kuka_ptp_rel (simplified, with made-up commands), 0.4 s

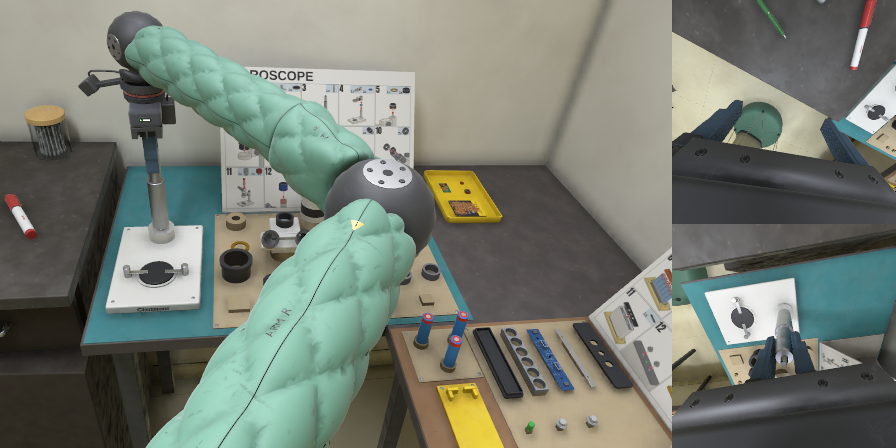R joints 96 24 -89 76 94 -93 -56, 922 -53 180, 0 0 -100, 95 31 0, 21. L joints 90 53 -71 117 -82 106 -85, 671 239 254, 0 0 -100, 50 -87 0, 110. Torso joints 564. Camera 117 -381 680, 81 0 -59, 7 -99 10

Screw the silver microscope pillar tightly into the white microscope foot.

R: PTP_REL {A1 0.57, A2 -0.13, A3 -0.95, A4 -0.17, A5 0.57, A6 0.63, A7 46.08}
R: GRIP(0.4)
